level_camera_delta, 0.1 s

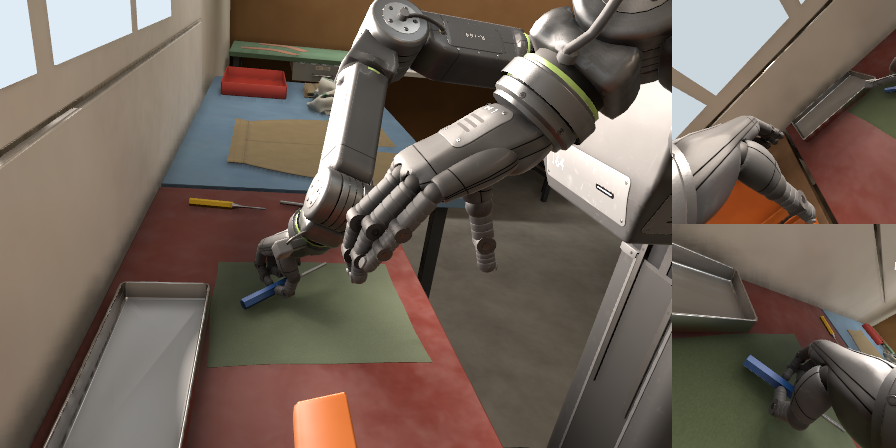R -46 411 632, 0 100 0, -67 0 74, 3, tips 15 28 90, 15 51 91, 6 37 55, -8 34 50, -18 34 45. L 81 172 325, 0 100 0, 99 0 12, 81, tips 13 10 103, 18 -89 104, 3 -90 105, -11 -90 102, -24 -88 86. Base. Camera 425, 4 42 91, 99 -10 0

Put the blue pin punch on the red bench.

R510495491500476500497t500506498i501494498m500501499r500501499l500501500 L500500500500500500500 B500500500
